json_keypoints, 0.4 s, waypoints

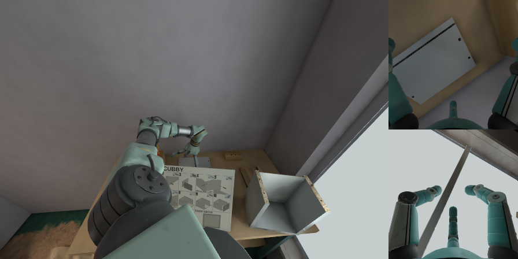R 399 -300 894, 50 -43 -75, 61 79 -5, 50, tips 0 -33 147, 29 17 147, -28 16 147. L 350 583 879, -26 15 -95, -82 48 30, 142, tips 0 104 131, 90 -52 133, -90 -52 132. Base. Head 57 36. Camera 73 76 1547, 44 68 -59, 84 -55 0
{"right": {"points": [338.8, -247.9, 983.4, 377.9, -327.7, 895.6, 420.3, -272.1, 891.8], "thumb": [0.0, -32.8, 146.6], "index": [29.0, 16.6, 146.6], "middle": [-28.5, 16.3, 146.7]}, "left": {"points": [381.5, 565.3, 993.4, 283.3, 622.5, 903.7, 416.6, 544.5, 854.5], "thumb": [0.0, 104.1, 131.5], "index": [89.9, -52.1, 132.6], "middle": [-90.2, -52.1, 132.4]}, "base": [0.0, 0.0, 0.000], "head": [0.994, 0.626]}

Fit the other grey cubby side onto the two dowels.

{"right": {"points": [338.7, -248.1, 983.5, 377.8, -327.9, 895.6, 420.1, -272.3, 891.8], "thumb": [0.0, -32.8, 147.2], "index": [29.6, 16.7, 146.8], "middle": [-28.9, 16.9, 147.0]}, "left": {"points": [380.7, 566.4, 982.9, 281.7, 622.5, 893.4, 416.0, 546.5, 843.8], "thumb": [0.0, 103.1, 132.0], "index": [90.0, -52.1, 132.8], "middle": [-90.9, -52.3, 132.1]}, "base": [-0.2, 0.1, 0.000], "head": [0.992, 0.626]}
